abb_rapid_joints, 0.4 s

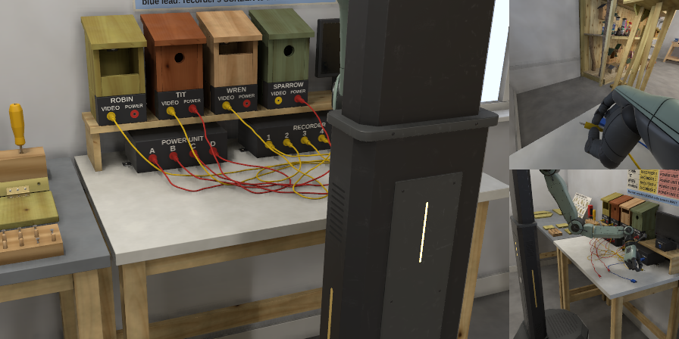R joints 36 17 74 -45 -81 124, 455 -474 55, 29 -42 -86, -83 -56 0, 0, tips 22 43 128, 25 67 131, 8 54 75, -13 51 67. Torso joints 734. Base. Camera -967 624 630, 86 -35 -36, -38 -93 1
MoveAbsJ [36.2,17.3,74.2,-45.5,-80.7,123.5], vmax, fine, tool0;
g_MoveTo 0.0;
Set_thumb [22.5,42.8,128.0];
Set_index [25.3,67.2,130.7];
Set_middle [8.1,53.9,75.4];
Set_ring [-13.4,51.4,67.4];
Set_torso [733.7];
Set_base [0.0,0.0,0.0];

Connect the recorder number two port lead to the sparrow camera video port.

MoveAbsJ [36.1,17.0,75.7,-45.3,-81.0,122.4], vmax, fine, tool0;
g_MoveTo 0.2;
Set_thumb [23.5,45.8,127.0];
Set_index [25.4,63.3,128.7];
Set_middle [8.1,53.2,75.9];
Set_ring [-13.4,50.6,67.9];
